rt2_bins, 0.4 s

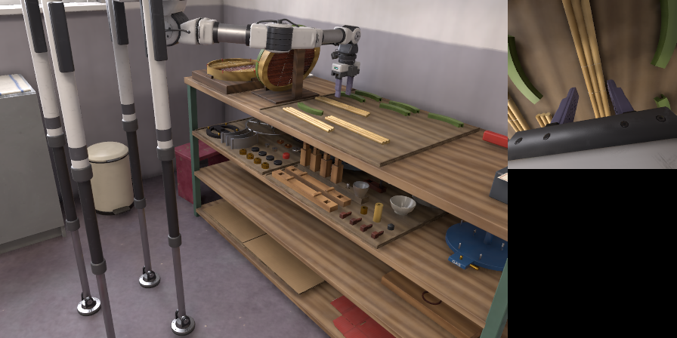R 853 -235 890, 0 1 -100, 100 2 0, 50. Base. Camera -412 -1375 1365, 53 72 -44, 81 -58 2

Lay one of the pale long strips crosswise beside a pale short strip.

0 129 128 127 128 128 127 140 128 128 128
